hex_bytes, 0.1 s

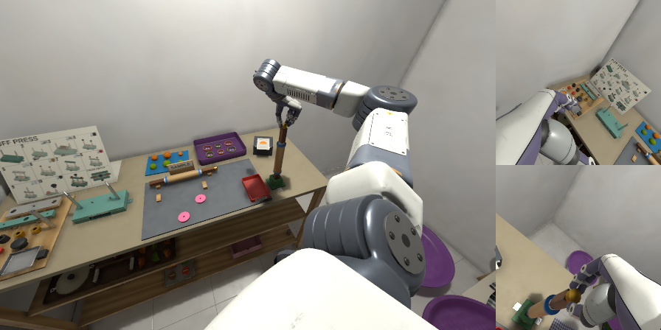R 149 365 649, 0 100 0, 91 0 42, 18, tips 14 29 124, 24 61 126, 7 61 125, -10 41 57, -22 41 51. L -564 257 17, 17 58 80, 98 -18 -8, 96, tips 15 12 123, 21 -106 124, 4 -106 125, -13 -107 122, -28 -104 102. Base. Head -49 42. Camera 724, 0 67 74, 100 0 0

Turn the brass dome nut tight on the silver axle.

8047F98097F0802A3CF98800800800800800800800800800800800800800800800800800800800800800000800800800800800800800800800800800800800800800800800800800800
